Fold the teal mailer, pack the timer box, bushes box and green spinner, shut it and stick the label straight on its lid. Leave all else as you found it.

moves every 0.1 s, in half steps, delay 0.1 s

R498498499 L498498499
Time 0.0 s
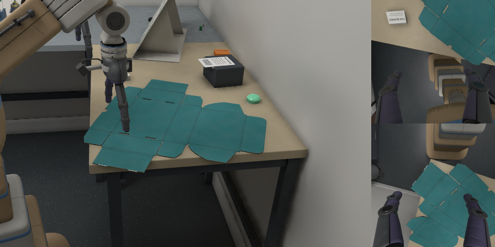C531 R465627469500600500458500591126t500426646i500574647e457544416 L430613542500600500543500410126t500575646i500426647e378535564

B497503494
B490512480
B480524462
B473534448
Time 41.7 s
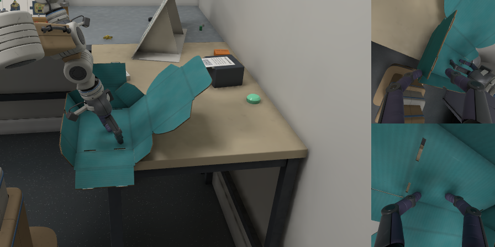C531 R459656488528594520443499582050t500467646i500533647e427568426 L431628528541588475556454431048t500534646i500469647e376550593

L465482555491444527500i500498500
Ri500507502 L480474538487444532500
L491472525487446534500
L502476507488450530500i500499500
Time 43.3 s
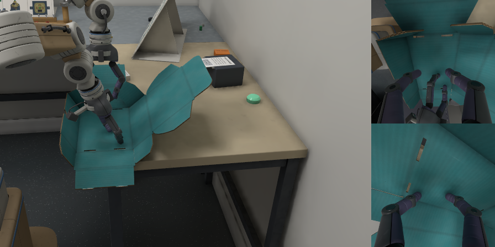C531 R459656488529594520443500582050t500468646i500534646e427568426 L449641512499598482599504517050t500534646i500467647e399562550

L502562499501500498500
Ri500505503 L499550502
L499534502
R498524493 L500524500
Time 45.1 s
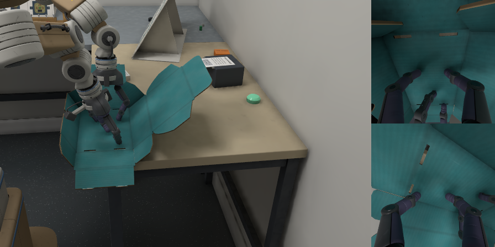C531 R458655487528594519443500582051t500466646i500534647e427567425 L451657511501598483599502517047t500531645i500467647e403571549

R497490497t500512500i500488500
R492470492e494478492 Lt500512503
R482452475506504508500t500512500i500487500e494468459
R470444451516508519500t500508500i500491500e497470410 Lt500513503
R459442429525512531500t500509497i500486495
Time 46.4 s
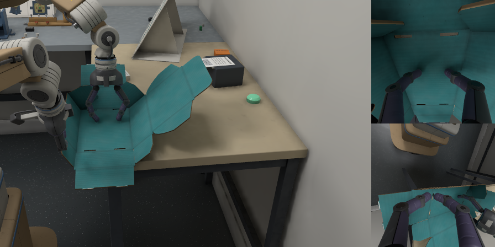C531 R432642456495587550475451584008t500487646i500511646e416571371 L451657511501599483599502517047t500532646i500468647e402571549

R474558489
R500556506
R517546515 Li500498500
R530526510
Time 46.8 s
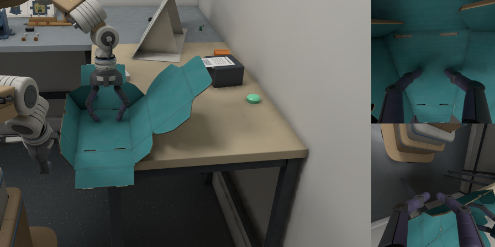C531 R425654452490584554485446583012t500485646i500514647e413580365 L451657511501599483599502517048t500532645i500468646e403571549

R547498502
R558480501
R560476508e516480527
R559480520
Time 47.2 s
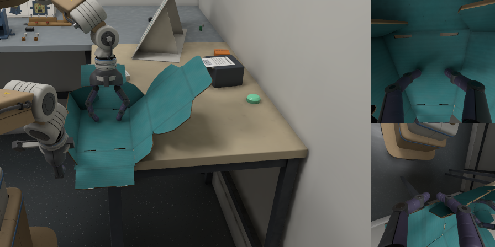C531 R434656453490584554485446583012t500485646i500514647e416581369 L451657511501599483599502517048t500532645i500467646e403571549

R556484531 Li500499501
R546488543498500499500
R537492555492500498500
R519496563488502497500
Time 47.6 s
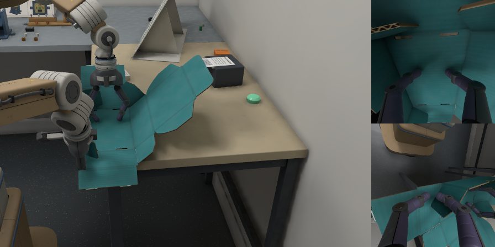C531 R446653459489584553485446583011t500485646i500513646e422578378 L451657511501598483599502517050t500533645i500467647e403571549

R501498566485502496500 Lt500513503
R485500566483500495500
R470504560485500496500i500502500 Lt500512502
R460506549486500496500e509486558 Lt500512502
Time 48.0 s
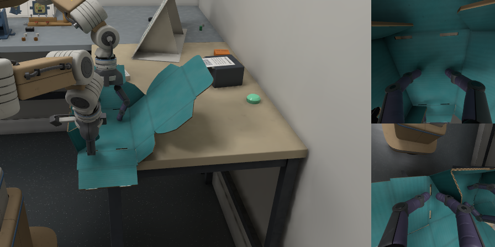C531 R447653472491589544484455588011t500485646i500513646e427575394 L451656511501598483599502517049t500533646i500467647e403571549

R459508537490500497500e505488545 Li500498500
R471506523494500498500i500502501
R485502510496500499500
R503494497500500500500 Lt500511502
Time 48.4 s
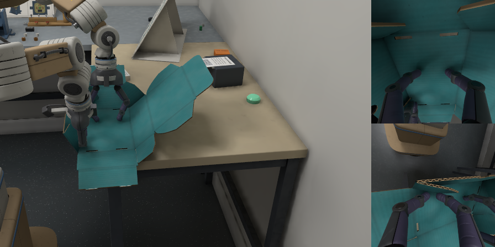C531 R440655480493593537483462591012t500485646i500514646e429573404 L451657511501598483599502517050t500533646i500467647e403571549

R515490481504500501500
R527488468508500502500
R536484456510500503500 Lt500511502i500499500
R544486443516500502500
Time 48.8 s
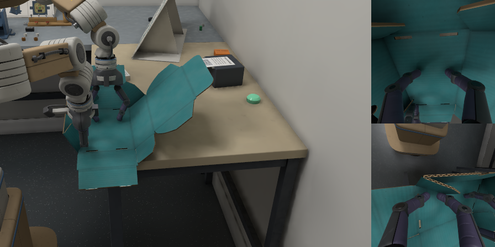C531 R443653477493592539484460590013t500485646i500515647e428573400 L451657511501598483599502517050t500533646i500467647e403571549

R549490426522500504500i500499500 Lt500510502
R554496421522500504500
R569500427514500502500
R581502443505500497500
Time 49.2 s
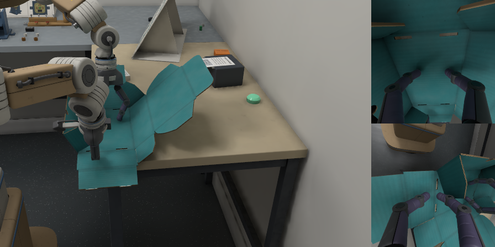C531 R453651463490585552485448584012t500485646i500515647e425576385 L451657511501598483599501517050t500533646i500466647e402571549

R591502462502500492500
R597504476501500488500
R601504485502502484500 Lt500510502
R599506499501502482500
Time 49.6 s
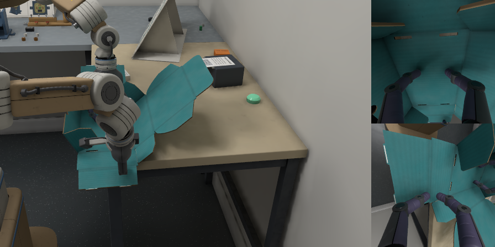C531 R472652453493584555482445582012t500485646i500514647e427578390 L451657511501598483599502517050t500533646i500466646e402571549

R596510513501502482500
R569508537500500485500 Li500500501
R529504562e505516566
R491502558e501498519 Lt500510502i500501500
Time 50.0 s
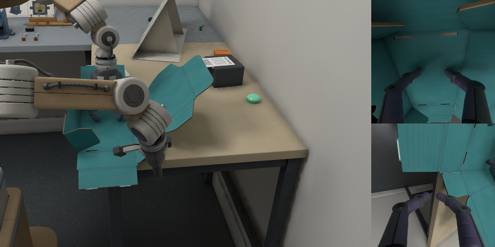C531 R490654454502583556477446581012t500485646i500514647e431583407 L451657511501598483599502517050t500533646i500466646e402571549

R459500529499502502500
R438494506500502508500
R428492500498498514500i500506502
R424492505497498518500i500509503
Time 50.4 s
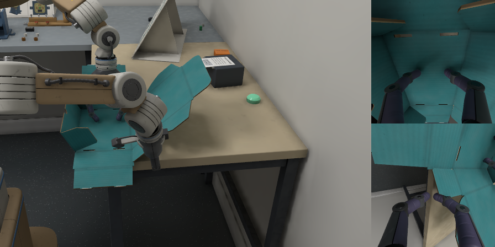C531 R487653461503583556479446581005t500485646i500507644e430581404 L451657511501599483599502517048t500531645i500467646e403571549

R427494512495498517500i500511503
R427496524494498515500i500513504
R432498538491496510500i500514504 Lt500505502i500502500
R446494540490498506500i500510503 Lt500496500i500508499
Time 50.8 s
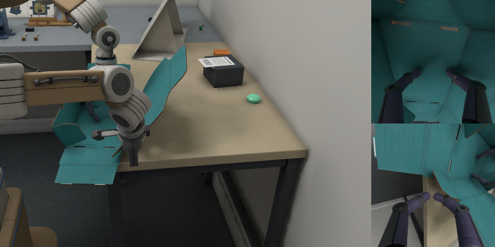C531 R473651462493584554484445582010t500485646i500512646e429578397 L451657511501599483599502517052t500535646i500467646e403571550

R459490537491500502500 Lt500490499i500515497
R474492528494500500500i500504501 Lt500487498i500518496
Lt500491499i500509498
R494496507i500502500 Lt500503502i500488503
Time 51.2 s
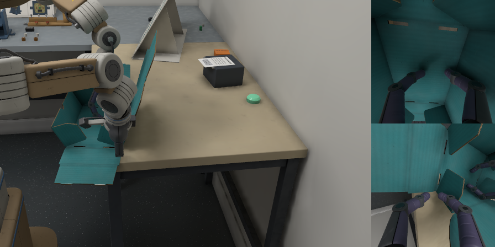C531 R465650469491586550485450585016t500485646i500518648e429576398 L452657511502598483599501517035t500531645i500479644e403571549

Ri500501500 Lt500505502
Ri500499499 Lt500505502
Ri500498499 Lt500504502i500491501
Ri500498499 Li500491501
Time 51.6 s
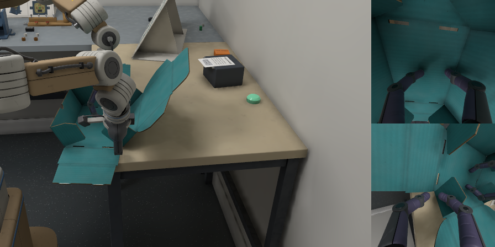C531 R465650469491587549485450585016t500485646i500518648e429576399 L452657511502598483599501517043t500532645i500473646e403571549

Ri500498500 Li500491501
Ri500498500 Lt500504503i500492501
Ri500498500
Li500495501
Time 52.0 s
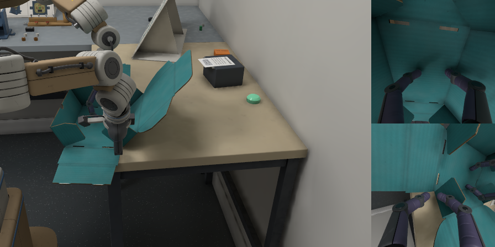C531 R465650469491587549485450585014t500485646i500516647e429576399 L452657511501598483599502517048t500533645i500468646e402571549

Ri500499500 Lt500505502
Li500499501
Li500500501
hold
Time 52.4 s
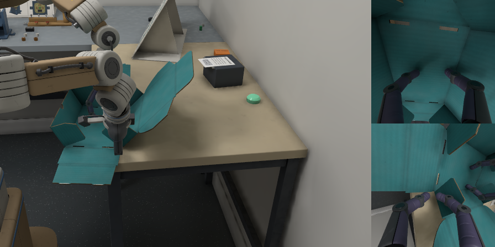C531 R465650469491587549485450585011t500485646i500513647e429576399 L452657511502598483599501517052t500533646i500464647e402571549

R489498511496504499500 Lt500505502i500501501
R475498531492512498500i500501500 Li500501500
R463498546490520499500 Lt500506502i500502500
R461500547488522499500
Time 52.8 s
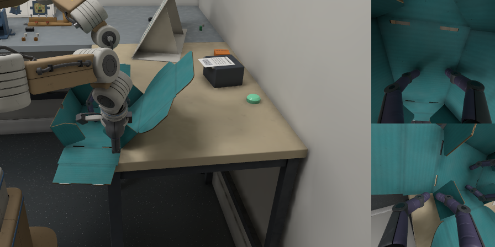C531 R463650471492587548487451586011t500485646i500513646e429576400 L452656511501598483599502517052t500533646i500464647e402571549

R478508552486516498500 Li500503500
R512518557486508498500i500502501
R526520550490502499500 Lt500505501
R518512527i500503501 Li500503499
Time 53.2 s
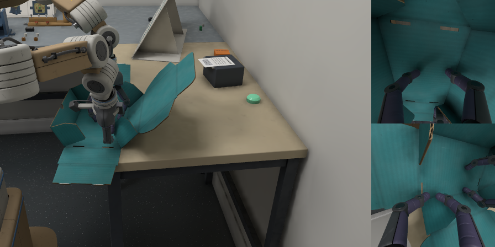C531 R459652482499592539498461592011t500485646i500513646e430575410 L451656511502598483599501517052t500534646i500465647e402571549

R501498498 Li500504499
R490486477504500499500
R484478460506502500500 Li500503500
R478472449510500501500e492486421 Lt500506502
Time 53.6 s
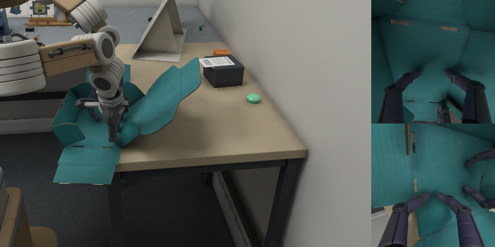C531 R461653484499592538498462592013t500485646i500515647e430576413 L452657511502598483599501517049t500533646i500468646e403571549

R475464440508500500500e487484418
R472450433i500499500e480476418 Li500501500
R477448440503490495500
R480462458506472485500
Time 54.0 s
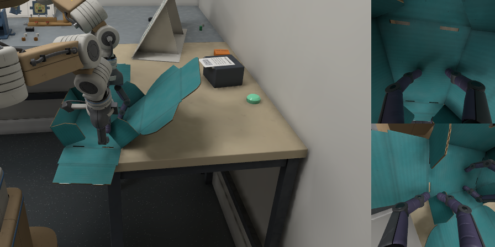C531 R456646472500590543498457590013t500485646i500515647e427572396 L452657511502598483599501517048t500533646i500468646e402571550

R486476474507456473500 Li500499500
R489486487507446467500
R489490493507442465500 Lt500506502i500499501
R491492496509444465500
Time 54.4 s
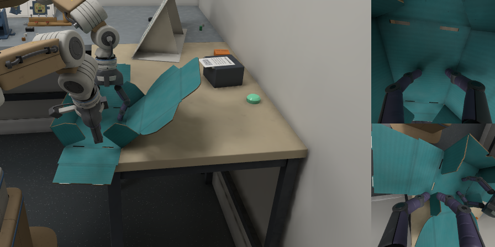C531 R454640466502588547472455585012t500485646i500514647e423570385 L452657511502598483599501517048t500533646i500468646e402571549

R491492494510444463500 Li500498501
R491492494508444463500e486498474
R491490496508444463500e487498478
R491490496510444463500e487500478 Lt500507502
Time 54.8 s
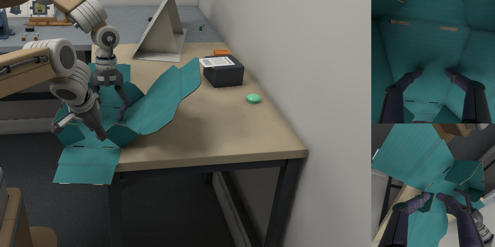C531 R452639464504584555426466558012t500485646i500514647e420570379 L452657511502598483599501517048t500533646i500469647e403571549

R491492494509444465500e489506479 Li500497500
R491492494507444465500e491504481
R493492496507448467500e492502483 Li500496500
R493492496508456471500
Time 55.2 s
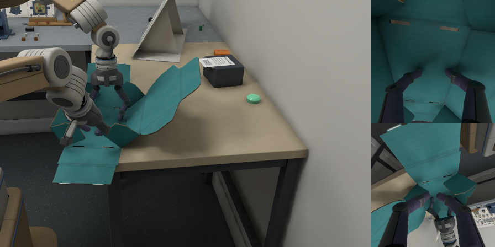C531 R450637463502580560405483526012t500485646i500514647e418571374 L452657511502598483599501517048t500533646i500468646e403571549

R494494498505468481500
R498496499502486492500 Li500498501
hold
R498498501 Li500499501
